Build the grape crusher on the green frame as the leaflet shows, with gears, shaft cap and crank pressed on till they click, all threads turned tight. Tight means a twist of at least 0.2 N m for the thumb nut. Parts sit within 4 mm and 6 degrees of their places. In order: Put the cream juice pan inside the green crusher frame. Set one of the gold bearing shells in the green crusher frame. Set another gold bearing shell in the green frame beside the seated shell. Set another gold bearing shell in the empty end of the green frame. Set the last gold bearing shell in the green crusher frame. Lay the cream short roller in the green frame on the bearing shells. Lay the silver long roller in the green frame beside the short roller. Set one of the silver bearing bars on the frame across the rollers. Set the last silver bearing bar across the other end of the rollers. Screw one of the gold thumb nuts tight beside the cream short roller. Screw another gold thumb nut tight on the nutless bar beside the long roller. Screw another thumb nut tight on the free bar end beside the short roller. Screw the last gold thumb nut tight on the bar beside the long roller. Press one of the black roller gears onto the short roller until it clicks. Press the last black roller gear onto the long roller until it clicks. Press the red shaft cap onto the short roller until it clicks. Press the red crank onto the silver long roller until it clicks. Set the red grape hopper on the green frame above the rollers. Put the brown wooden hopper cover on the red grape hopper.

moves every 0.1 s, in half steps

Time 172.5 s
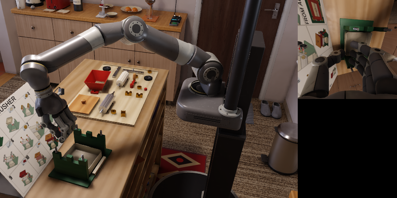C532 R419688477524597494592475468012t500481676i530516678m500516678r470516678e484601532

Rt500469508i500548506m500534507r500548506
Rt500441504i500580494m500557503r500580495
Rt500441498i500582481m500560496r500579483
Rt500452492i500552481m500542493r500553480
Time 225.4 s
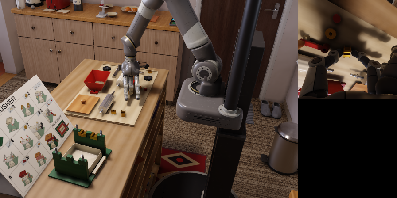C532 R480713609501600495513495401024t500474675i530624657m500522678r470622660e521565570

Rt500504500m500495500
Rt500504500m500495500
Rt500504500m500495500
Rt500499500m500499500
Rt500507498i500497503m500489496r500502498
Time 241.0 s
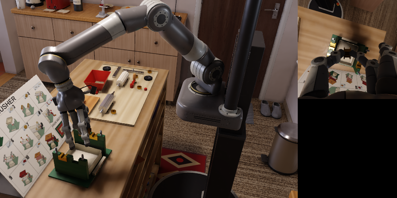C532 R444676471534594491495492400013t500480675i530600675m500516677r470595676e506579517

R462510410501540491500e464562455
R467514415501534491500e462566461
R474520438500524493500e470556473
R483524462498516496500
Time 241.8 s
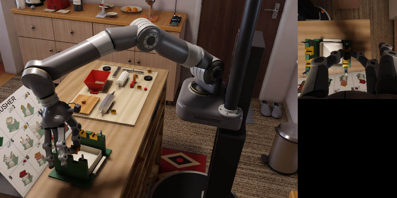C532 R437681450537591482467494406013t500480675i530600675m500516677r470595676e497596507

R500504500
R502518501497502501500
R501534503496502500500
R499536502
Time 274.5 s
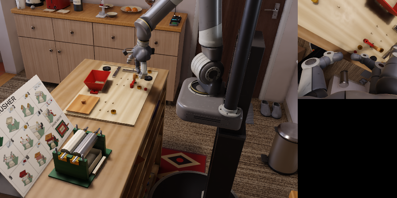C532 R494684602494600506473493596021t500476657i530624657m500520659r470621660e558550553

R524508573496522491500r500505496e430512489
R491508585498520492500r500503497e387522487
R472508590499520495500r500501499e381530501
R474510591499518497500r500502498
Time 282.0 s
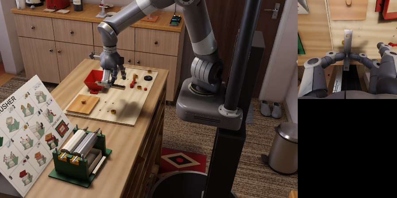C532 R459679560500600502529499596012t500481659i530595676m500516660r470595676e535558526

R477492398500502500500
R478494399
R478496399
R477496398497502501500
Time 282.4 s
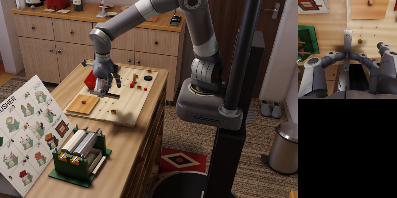C532 R454678537500600502530498596012t500481659i530595676m500516660r470595676e538560518

R477496398
R478498399
R478500399
R478502399e493526449
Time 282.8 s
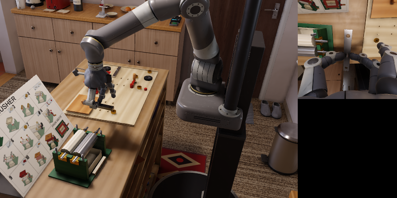C532 R450678516500600502530498595012t500481659i530595676m500516660r470595676e537564509

R477504401500502500500e491530448
R477508401e490530454
R480510404e489530459
R484514428497500501500e490526466
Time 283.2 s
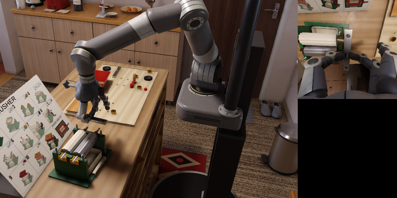C532 R445680492501600502531498595012t500481659i530595676m500516660r470595676e535571497

R491516453e493520477
R494510478e496510491
hold
hold
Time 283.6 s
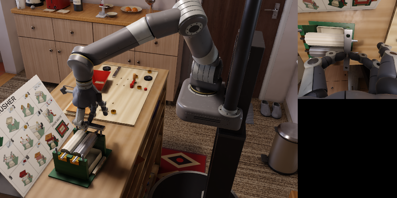C532 R444682488500600501531499595012t500481659i530595676m500516660r470595676e534574494

Rt500511494i500499500m500482489
hold
hold
R499510502499500502500
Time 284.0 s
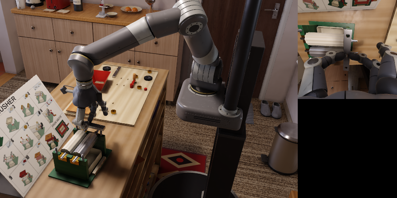C532 R444683488500600501531499595012t500480659i530594676m500515660r470595676e534574494

R499522502
R499526502499500502500
R499524502
R502522501
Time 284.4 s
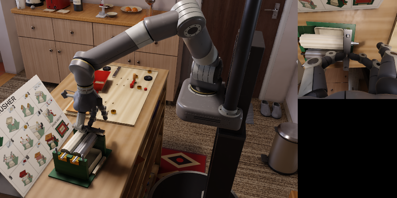C532 R444689488499600500531500595012t500480659i530594676m500515660r470595676e533575493

R502520501
hold
hold
R500502500t500509495m500487493
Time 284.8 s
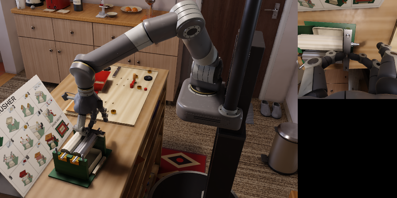C532 R444691488499600500531500595012t500480659i530594676m500515660r470595676e532576492

Rt500503499m500495498
Rt500499500m500501500
Rt500497500m500502500
Rt500496500m500504500
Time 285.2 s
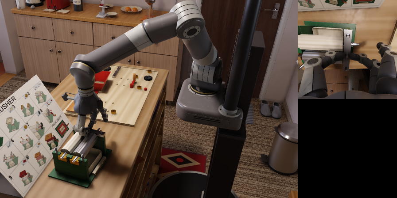C532 R444691488499600500531500595014t500479659i530594676m500517660r470595676e532576492

Rt500495500i500507497m500506500r500507497
Ri500518490r500516491
Rt500499499i500520489r500517491
Ri500519487r500516490
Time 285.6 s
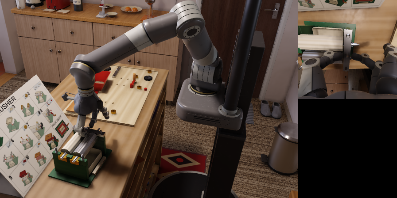C532 R444691488499600500531500595023t500476658i530613666m500522660r470610668e532576492

Ri500513491r500514490
Ri500509493r500511491
Ri500505496r500508494
Ri500502498
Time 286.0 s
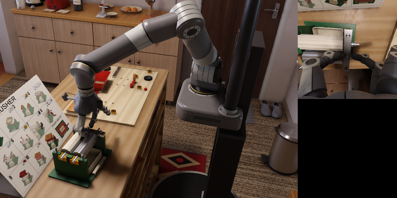C532 R444691488499600500531500595023t500476658i530624658m500522660r470622659e532576492

Rr500502498
Ri500502498
R500496500i500504496
R501478503i500504496
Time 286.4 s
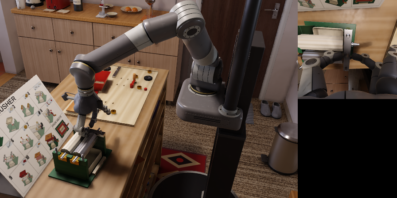C532 R444690488499600500531500595023t500476658i530622660m500522660r470624657e532576492

R502458508500502500500
R504456537500508500500i500504496
R507468571500512500500
R508480593498514499500
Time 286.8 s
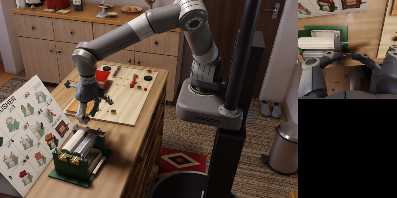C532 R445682499499600500537500593023t500476658i530622660m500522660r470624657e535571498

R510486601499516497500
R509492603501520498500
R509496603500520500500
R509496603500520500500
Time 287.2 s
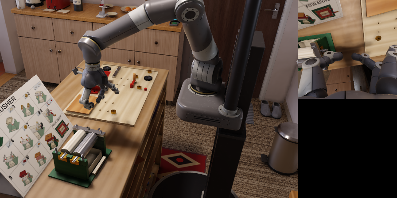C532 R446680522499600499551501586023t500476658i530622660m500522660r470624657e534566506

R510498606501522498500
R509500603501524498500
R509502603501524498500e478502517
R508502605502526501500
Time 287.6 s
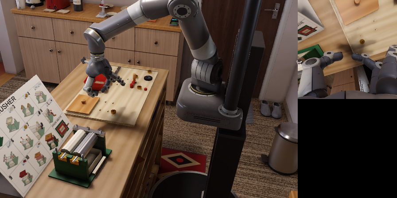C532 R448680545500600499566500575023t500476658i530622660m500522660r470624657e530565512

R509504603502526501500
R509504603501526498500
R511506604501526498500
R509506603500526500500
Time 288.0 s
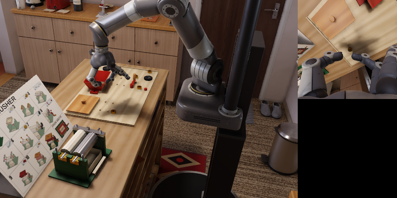C532 R449681565500600500578500562023t500476658i530622660m500522660r470624657e522567517

R509506603500526500500
R509508603503526499500
R509510603503526499500
R509510603500528500500
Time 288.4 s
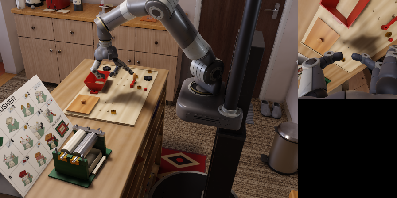C532 R451683589501600500589499545023t500476658i530622660m500522660r470624657e512571525

R509510603500528500500
R511512604502526501500
R509512603502526501500
R509514603502526501500
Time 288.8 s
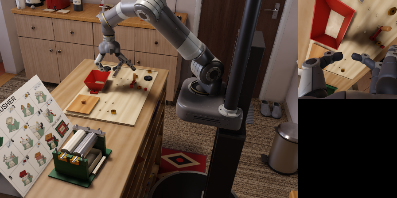C532 R452686612501600499597499525023t500476658i530622660m500522660r470624657e502577537

R509516603500524500500
R508518600500524500500
R510520601503524499500
R510522601503522499500
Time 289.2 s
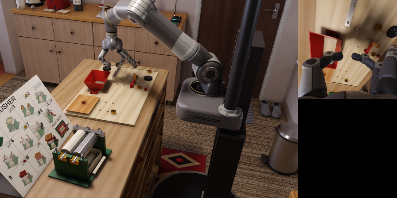C532 R454690637502600499600498504023t500476658i530622660m500522660r470624657e493586552

R508524600502520501500
R507530597501520503500
R508536596502520501500
R509544591502518501500
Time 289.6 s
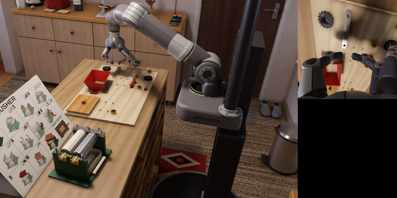C532 R456698659502600499599498489023t500476658i530622660m500522660r470624657e487598569

R506550580502516501500
R505548554502512501500
R501542526502508501500
R498524508
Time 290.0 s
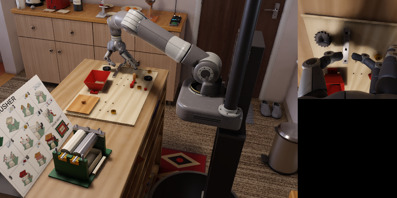C532 R456708670502600499598498480023t500476658i530622660m500522660r470624657e486609581

hold
hold
R501498498
R501502498
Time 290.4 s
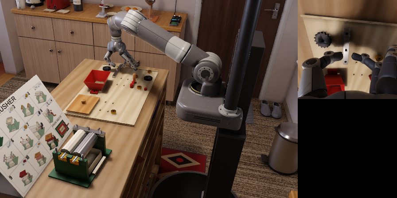C532 R456708670502600499598498481023t500476658i530622660m500522660r470624657e485609581

R498516499502500501500
R497532498
R497536498e489524498
R498530499
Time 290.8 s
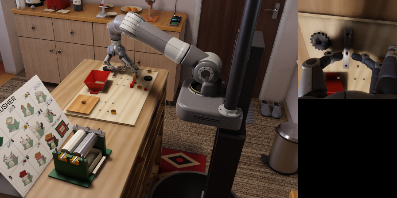C532 R456714669502600500598498481023t500476658i530622660m500522660r470624657e484612581

R500518500
hold
Rr500499501
hold
Rt500504500i500503497m500495500r500500501
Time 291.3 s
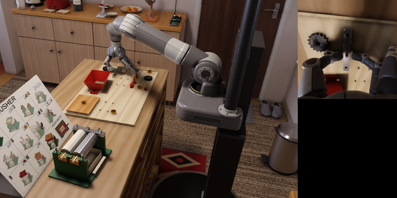C532 R456716669501600500598499481023t500476658i530622660m500522660r470624657e484613581

Rt500505500
Rt500505500m500495500
Rt500504500m500494500
Rt500498500m500495500
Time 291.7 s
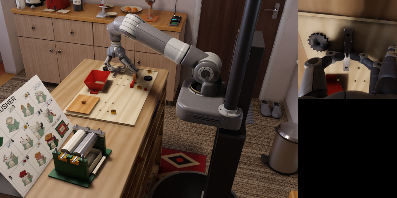C532 R456716669501600500598499481014t500480658i530621660m500517660r470625657e484613581

Rt500499499m500499499
Rt500503497i500502498m500494496r500497503
Rt500508496i500498501m500488493r500493506
Rt500511494i500495504m500484490
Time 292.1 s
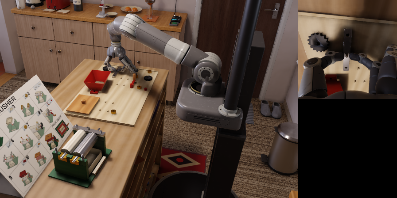C532 R456716669502600500598498481012t500479658i530617664m500515660r470623659e484613581

Ri500494505r500492507
Rt500512494i500495503m500482490r500492506
R499498502i500496502
R500494500i500497502r500492506
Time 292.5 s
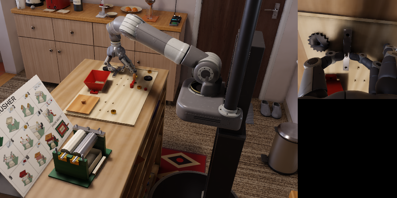C532 R456715669503600500598497481012t500480659i530609669m500515661r470618662e484614581

R500488500i500492505r500492506
R500482500i500492505r500492506
R500480500i500495503r500492505
R500480500i500497501r500492505
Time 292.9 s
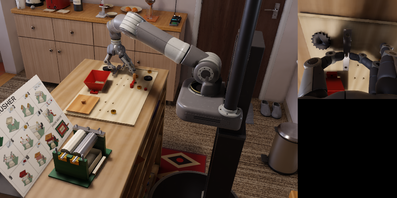C532 R456712669502600500598499481012t500480659i530603673m500515661r470609669e484612581

R500486500t500512493i500498501r500492505
Ri500497501r500492505
Ri500496502r500492504
hold
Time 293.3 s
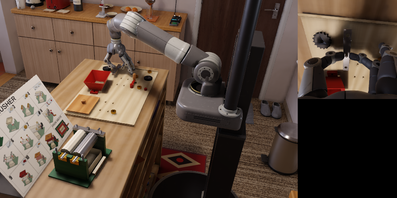C532 R456711669501600500598499481012t500480659i530599675m500515661r470599674e484611580

R500494500i500497501
R500470500r500496501
R501442498500498500500i500498501r500497501
R501416494500496500500
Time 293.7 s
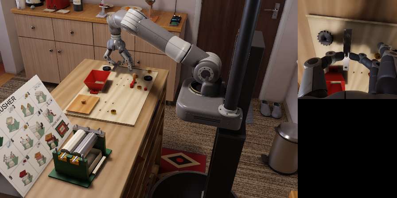C532 R456705669501600500598499481012t500480659i530596676m500515661r470595676e486607580

R500404484500490500500
R494420452500476500500
R490442419498462499500
R486460401498454499500
